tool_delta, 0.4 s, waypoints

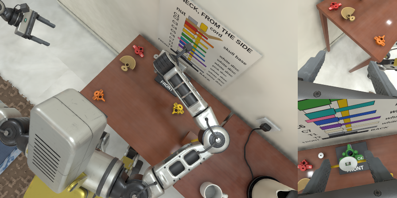R 121 854 357, 32 87 38, 77 0 -64, 64. L -438 870 497, 67 73 -12, -17 0 -98, 80. Base. Camera 1117, 0 97 23, 100 0 0

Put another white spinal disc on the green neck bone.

R474500543500500500487 L500500500 B500500500
